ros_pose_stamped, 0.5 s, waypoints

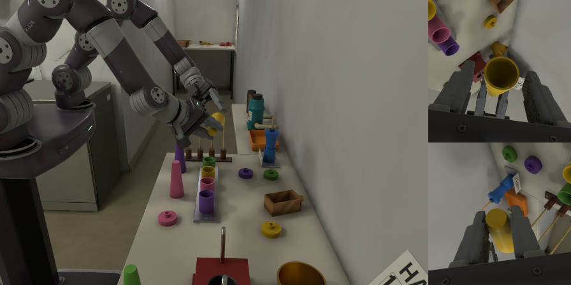R 571 -96 220, 66 54 -52, -66 10 -75, 29. L 571 7 229, 47 -71 -52, 67 -10 74, 60. Base. Camera 582 -889 519, -1 92 -39, 100 2 2
right_pose: {position: {x: 0.5711, y: -0.0958, z: 0.2199}, orientation: {x: -0.666, y: 0.561, z: -0.090, w: 0.484}}
right_gripper: {position: 0.0289}
left_pose: {position: {x: 0.5715, y: 0.0065, z: 0.2294}, orientation: {x: 0.741, y: 0.459, z: 0.014, w: 0.490}}
left_gripper: {position: 0.0601}
base: {forward: 0.0000, left: 0.0000, turn_left: 0.000}

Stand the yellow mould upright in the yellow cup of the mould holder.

right_pose: {position: {x: 0.5711, y: -0.0967, z: 0.2202}, orientation: {x: -0.666, y: 0.560, z: -0.090, w: 0.484}}
right_gripper: {position: 0.0239}
left_pose: {position: {x: 0.5823, y: -0.0216, z: 0.2193}, orientation: {x: 0.741, y: 0.458, z: 0.015, w: 0.491}}
left_gripper: {position: 0.0607}
base: {forward: 0.0000, left: -0.0004, turn_left: -0.001}
